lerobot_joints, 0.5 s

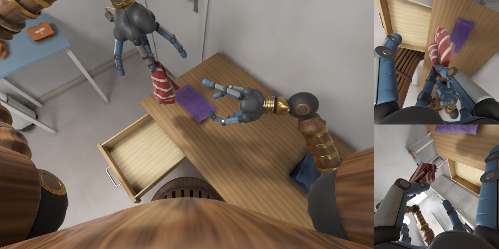R joints 106 43 -106 144 84 -65 -135, 454 -111 1063, 30 85 -43, -95 26 -15, 55, tips 0 -38 179, 143 0 160, 0 37 179, -145 0 158. L joints 47 87 -71 119 106 -98 -96, 544 125 1190, -11 -21 -97, 98 15 -15, 0, tips 0 9 182, 115 0 177, 0 -9 184, -115 0 177. Torso joints 368. Base. Head 0 63. Camera 98 0 1593, 45 0 -89, 0 -100 0
{"right_j1.pos": 105.6, "right_j2.pos": 42.6, "right_j3.pos": -105.9, "right_j4.pos": 144.0, "right_j5.pos": 84.5, "right_j6.pos": -64.9, "right_j7.pos": -134.6, "right_grip.pos": 28, "right_thumb_x.pos": 0.0, "right_thumb_y.pos": -37.7, "right_thumb_z.pos": 178.7, "right_index_x.pos": 143.1, "right_index_y.pos": 0.0, "right_index_z.pos": 160.2, "right_middle_x.pos": 0.1, "right_middle_y.pos": 37.4, "right_middle_z.pos": 179.1, "right_ring_x.pos": -145.5, "right_ring_y.pos": 0.2, "right_ring_z.pos": 158.0, "left_j1.pos": 47.4, "left_j2.pos": 87.0, "left_j3.pos": -71.3, "left_j4.pos": 118.9, "left_j5.pos": 106.4, "left_j6.pos": -98.1, "left_j7.pos": -96.0, "left_grip.pos": 0, "left_thumb_x.pos": 0.0, "left_thumb_y.pos": 9.5, "left_thumb_z.pos": 182.1, "left_index_x.pos": 115.2, "left_index_y.pos": -0.2, "left_index_z.pos": 176.9, "left_middle_x.pos": -0.2, "left_middle_y.pos": -9.4, "left_middle_z.pos": 183.5, "left_ring_x.pos": -115.3, "left_ring_y.pos": -0.1, "left_ring_z.pos": 176.9, "t1.pos": 368.5, "forward.pos": 0.0, "left.pos": 0.0, "turn_left.pos": 0.0, "pan.pos": 0.1, "tilt.pos": 63.0}

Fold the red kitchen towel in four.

{"right_j1.pos": 106.6, "right_j2.pos": 50.9, "right_j3.pos": -118.0, "right_j4.pos": 144.2, "right_j5.pos": 81.6, "right_j6.pos": -45.6, "right_j7.pos": -132.3, "right_grip.pos": 28, "right_thumb_x.pos": 0.0, "right_thumb_y.pos": -37.8, "right_thumb_z.pos": 178.7, "right_index_x.pos": 146.8, "right_index_y.pos": 0.0, "right_index_z.pos": 156.6, "right_middle_x.pos": 0.1, "right_middle_y.pos": 37.5, "right_middle_z.pos": 179.0, "right_ring_x.pos": -145.8, "right_ring_y.pos": 0.2, "right_ring_z.pos": 157.8, "left_j1.pos": 45.9, "left_j2.pos": 92.0, "left_j3.pos": -73.8, "left_j4.pos": 119.1, "left_j5.pos": 106.3, "left_j6.pos": -97.5, "left_j7.pos": -109.9, "left_grip.pos": 0, "left_thumb_x.pos": 0.0, "left_thumb_y.pos": -33.6, "left_thumb_z.pos": 149.4, "left_index_x.pos": 115.3, "left_index_y.pos": -0.2, "left_index_z.pos": 176.8, "left_middle_x.pos": 0.1, "left_middle_y.pos": 51.1, "left_middle_z.pos": 131.1, "left_ring_x.pos": -115.9, "left_ring_y.pos": -0.1, "left_ring_z.pos": 176.9, "t1.pos": 368.2, "forward.pos": 0.0, "left.pos": 0.0, "turn_left.pos": 0.0, "pan.pos": 0.2, "tilt.pos": 63.0}
